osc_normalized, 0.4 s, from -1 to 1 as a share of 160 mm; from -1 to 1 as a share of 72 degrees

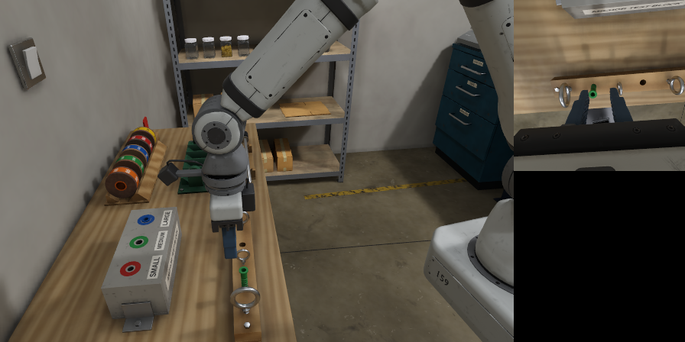R 534 -152 120, 1 -1 -100, -17 -99 1, 31. Base. Camera 588 312 535, -20 -84 -50, -97 25 -4

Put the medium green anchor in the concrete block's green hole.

[-0.073, 0.080, -0.104, 0.002, 0.001, -0.007, 0.44, 0.000, 0.000, 0.000]
